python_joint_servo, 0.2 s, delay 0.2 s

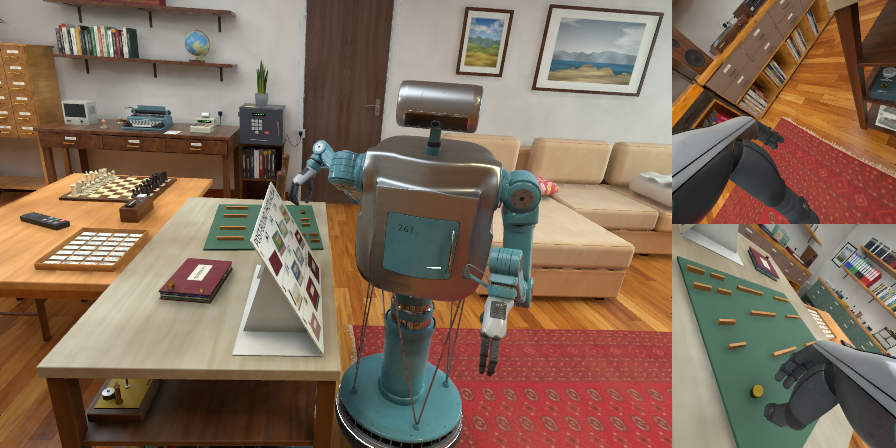R joints -47 -1 130 73 86 -108 -76, -261 -502 856, 0 0 -100, 78 -63 0, 33, tips 16 23 124, 24 70 125, 6 71 125. L joints 6 11 -13 144 1 -108 17, 369 194 760, -17 0 -99, -99 0 17, 96, tips 15 12 123, 21 -106 124, 4 -106 125. Torso joints 199. Base. Camera 1287 37 1388, -91 -23 -36, -27 96 6
right.servo_j([-0.822, -0.025, 2.277, 1.275, 1.494, -1.880, -1.321])
right.gripper.move(0.033)
right.move_thumb(0.016, 0.023, 0.124)
right.move_index(0.024, 0.070, 0.125)
right.move_middle(0.006, 0.071, 0.125)
left.servo_j([0.105, 0.185, -0.226, 2.512, 0.023, -1.883, 0.298])
left.gripper.move(0.096)
left.move_thumb(0.015, 0.012, 0.123)
left.move_index(0.021, -0.106, 0.124)
left.move_middle(0.004, -0.106, 0.125)
torso.move(0.199)
base.move(0.000, 0.000, 0.000)

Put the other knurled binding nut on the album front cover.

right.servo_j([-0.810, -0.028, 2.285, 1.288, 1.483, -1.887, -1.318])
right.move_thumb(0.016, 0.022, 0.124)
right.move_middle(0.006, 0.070, 0.125)
left.servo_j([0.103, 0.185, -0.226, 2.510, 0.023, -1.881, 0.298])
